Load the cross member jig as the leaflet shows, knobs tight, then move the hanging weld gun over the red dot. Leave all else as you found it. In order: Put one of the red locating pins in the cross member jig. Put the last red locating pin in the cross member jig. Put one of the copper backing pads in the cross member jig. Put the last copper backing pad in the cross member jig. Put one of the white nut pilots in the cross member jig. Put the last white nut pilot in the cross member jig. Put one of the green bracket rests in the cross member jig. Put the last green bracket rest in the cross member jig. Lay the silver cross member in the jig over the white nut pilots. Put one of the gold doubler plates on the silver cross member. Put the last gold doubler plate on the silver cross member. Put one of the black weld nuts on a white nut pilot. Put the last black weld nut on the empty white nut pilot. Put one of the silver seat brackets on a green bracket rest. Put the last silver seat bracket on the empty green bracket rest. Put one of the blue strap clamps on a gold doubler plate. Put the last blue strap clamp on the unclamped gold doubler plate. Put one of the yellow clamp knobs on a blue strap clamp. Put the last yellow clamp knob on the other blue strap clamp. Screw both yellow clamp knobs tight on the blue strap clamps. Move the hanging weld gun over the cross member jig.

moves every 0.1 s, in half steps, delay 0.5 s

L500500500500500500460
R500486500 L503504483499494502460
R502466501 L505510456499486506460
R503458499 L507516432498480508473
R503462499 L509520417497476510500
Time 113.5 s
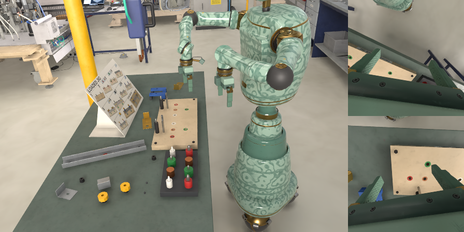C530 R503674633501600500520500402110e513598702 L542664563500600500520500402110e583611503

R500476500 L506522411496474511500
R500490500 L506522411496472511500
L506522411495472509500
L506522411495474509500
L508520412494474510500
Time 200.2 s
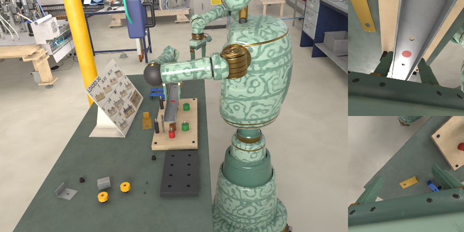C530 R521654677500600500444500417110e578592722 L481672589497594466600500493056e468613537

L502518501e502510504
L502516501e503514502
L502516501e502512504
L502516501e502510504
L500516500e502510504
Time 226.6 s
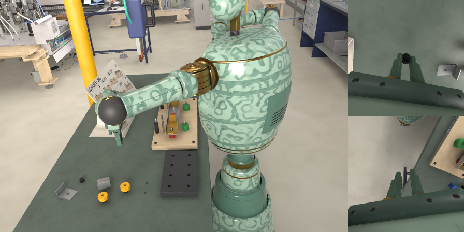C530 R547654641500600500414500449020e617592657 L420688526500600499500499400017e437609460

hold
hold
hold
hold
hold
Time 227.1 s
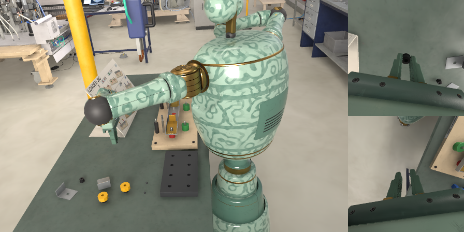C530 R549654635500600500411500455020e621592646 L415688528500600499493499400017e428609461

L524490519500502500500
L548480537500506500500
L563474551500508500500
L571472556500508500500
L573470557500510500500
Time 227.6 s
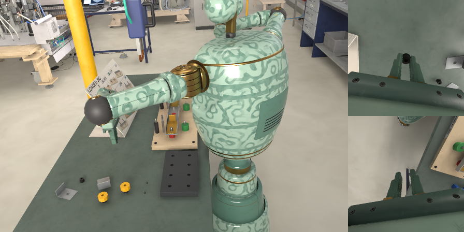C530 R549654635500600500411500455020e620592646 L415688528499600499493499400017e428609461

L573470557501510498500
L575470558499508497500
L575470558499508497500
L574470560501510498500
L574472560500510500500
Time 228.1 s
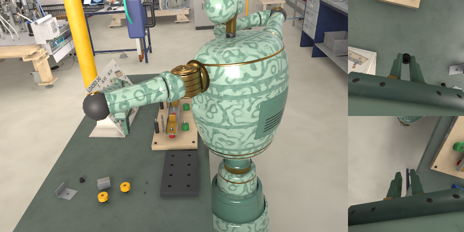C530 R549654636500600500411500455020e620592646 L430682540499600499487499401017e425609469

L573478557500508500500e498490594
L575484558501508498500
L576498561501510498500
L574514560501510498500
L570526558503508499500
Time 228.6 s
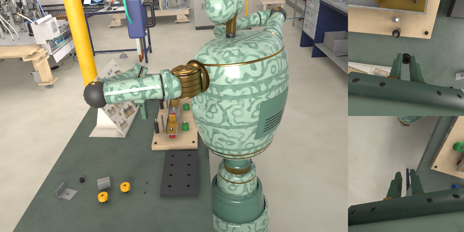C530 R549654636500600500411500455020e620592646 L451674557500600499479499402017e420609490

L563532551503508499500
L539534532
L517532515501502498500
L505520503
hold
